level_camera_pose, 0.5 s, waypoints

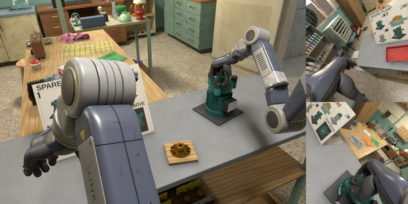R 258 481 906, 0 100 0, -78 -1 62, 18, tips 15 24 124, 15 69 126, 7 44 65, -10 41 58, -22 41 53. L -163 337 306, 0 100 0, 89 0 -45, 96, tips 15 12 123, 21 -106 124, 4 -106 125, -13 -107 122, -28 -104 102. Base. Camera 667, -2 53 85, 100 4 0
R564620476500600500422499562018t500500500i500500500m500500500r500500500l500500500 L459584327500600500589500455096t500500500i500500500m500500500r500500500l500500500 B500500500

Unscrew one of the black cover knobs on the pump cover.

R564620476500600500520500598018i500501500m500500508r500499507l501498507
